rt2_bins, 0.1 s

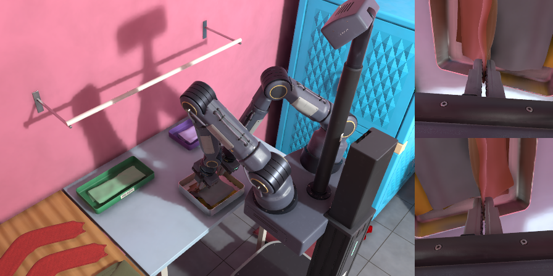R 378 99 82, 31 0 -95, 95 -2 31, 3. L 380 216 82, 30 -1 -95, -95 2 -30, 5. Base. Camera -489 1031 1351, 55 -53 -65, -69 -73 2

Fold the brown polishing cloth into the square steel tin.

0 124 128 125 128 125 128 254 124 128 125 127 125 128 240 128 128 128
